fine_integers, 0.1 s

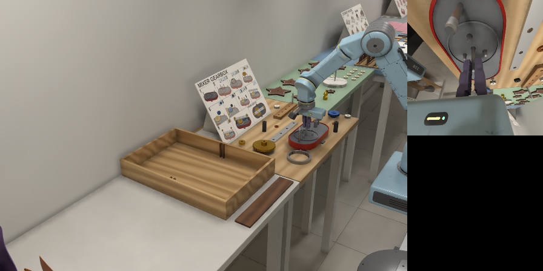R 513 73 933, 0 -11 -99, 100 1 0, 6. Base. Camera -121 1568 1702, 56 -70 -46, -79 -61 -4
51261,7261,93268,21564,21771,-1176,607,0,0,0

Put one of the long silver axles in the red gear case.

51263,7270,93282,21573,21769,-1155,2107,0,20,0
